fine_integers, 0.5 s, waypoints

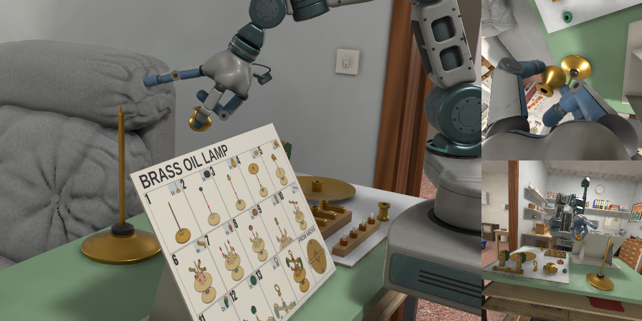R 586 102 244, 45 19 -87, -46 89 -4, 39, tips 0 -52 157, -24 0 99, 0 6 151, -126 0 136. Base. Camera -134 1074 498, 52 -81 -26, -84 -55 4
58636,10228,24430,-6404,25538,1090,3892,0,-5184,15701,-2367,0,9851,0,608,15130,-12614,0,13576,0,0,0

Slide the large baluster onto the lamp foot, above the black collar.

64648,25814,32478,-8935,24750,1803,2408,0,-3914,15478,-2338,0,9861,0,-624,14333,-12577,0,13556,-1,-1,-1
